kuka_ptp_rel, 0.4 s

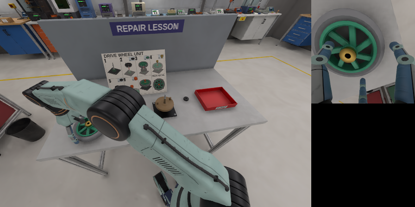R joints -41 43 55 -7 74 -60, 478 411 45, 0 0 -100, -20 98 0, 142, tips 0 -82 146, 67 38 148, -68 38 148. Torso joints 158. Base. Camera 51 175 556, 59 -30 -75, -45 -89 0

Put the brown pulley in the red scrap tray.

PTP_REL {A1 3.02, A2 -19.57, A3 26.08, A4 -1.79, A5 -18.74, A6 -1.36}
SET_thumb({thumb_x 0.0, thumb_y 2.3, thumb_z 0.0})
